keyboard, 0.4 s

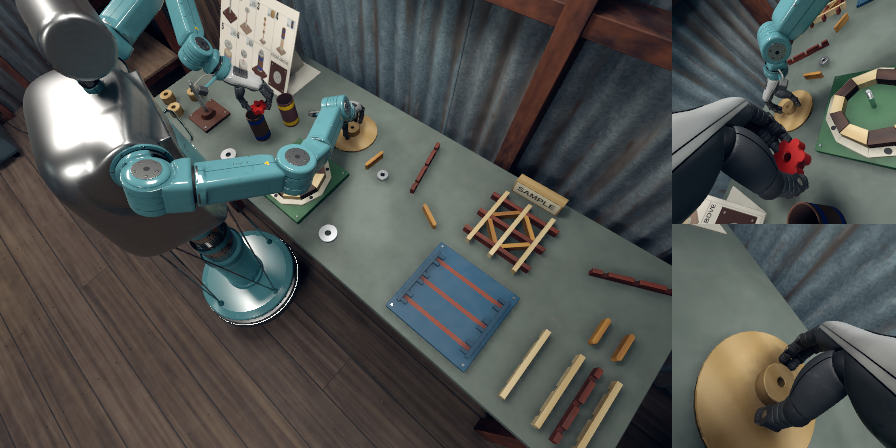R -53 938 849, 0 100 0, 46 0 89, 63, tips 15 8 125, 21 86 125, 4 86 125. L -328 773 815, 0 100 0, -99 0 -11, 40, tips 15 -18 124, 21 -76 126, 4 -69 125. Base. Camera 967, -10 88 46, 99 12 0

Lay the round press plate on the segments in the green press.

R> f2 x8 thumb 0 4 0 index 0 -4 0 middle 0 -5 0 L> x15
